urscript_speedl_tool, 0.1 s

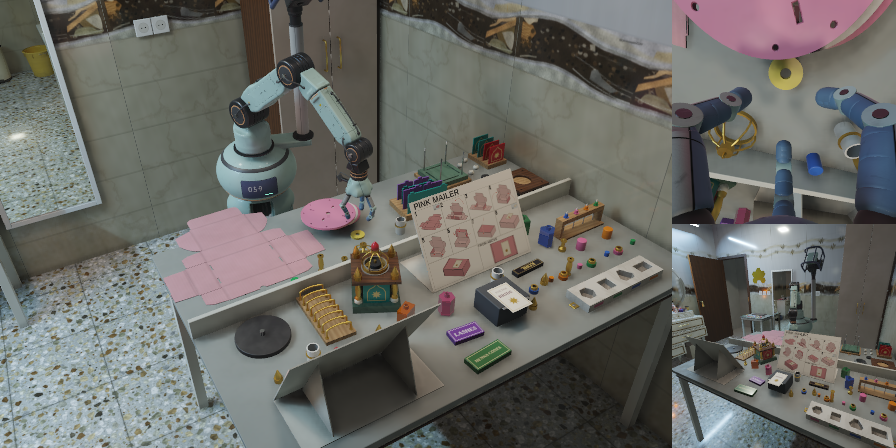R 38 1164 1790, -1 100 1, 95 0 31, 68, tips 0 -42 147, 36 21 146, -36 21 146. Base. Camera 1271, -2 56 83, 100 4 0

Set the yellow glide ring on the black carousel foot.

speedl(in_tool([0.001, 0.003, 0.013, 0.00, 0.00, 0.00]), a=5)
rq_move(129)
set_thumb([0.000, 0.000, 0.000])
set_index([0.000, 0.000, 0.000])
set_middle([0.000, 0.000, 0.000])
set_base([0.000, 0.000, 0.00])
